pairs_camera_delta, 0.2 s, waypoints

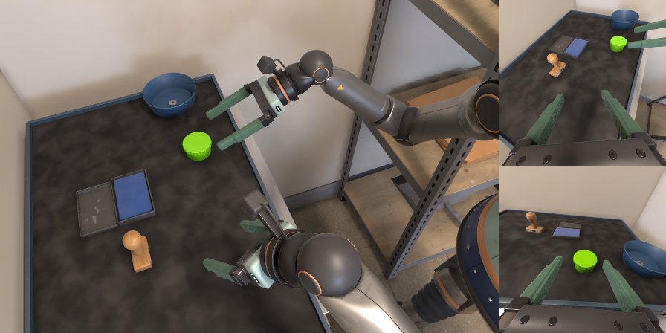R -65 -78 826, -85 50 19, -31 -74 60, 80. L -31 122 628, -51 7 86, 65 -62 44, 74. Camera 665, -5 -61 -79

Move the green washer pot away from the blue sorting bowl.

R: position x=-5 y=+1 z=+4 rotation rx=+0.7 ry=+0.7 rz=+0.8 | L: position x=-4 y=-2 z=+5 rotation rx=-0.6 ry=-0.7 rz=-1.5
